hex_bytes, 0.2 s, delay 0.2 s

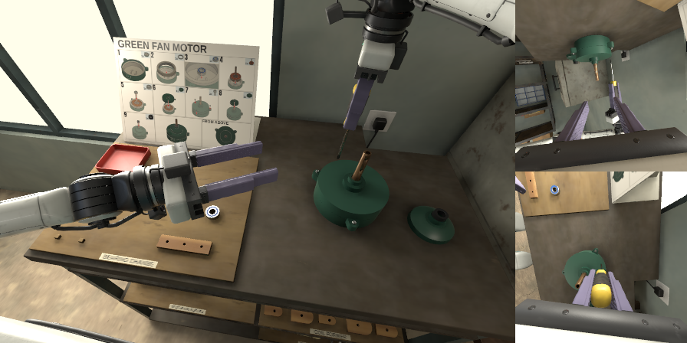R 205 323 436, 0 100 -1, 36 1 93, 29. L 9 310 295, 93 6 35, -35 0 94, 60. Base. Head 12 49. Camera 534, 0 75 66, 100 0 0

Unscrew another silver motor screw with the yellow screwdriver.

7698907FB80280ED15FFE800800800800800800888800800800800800
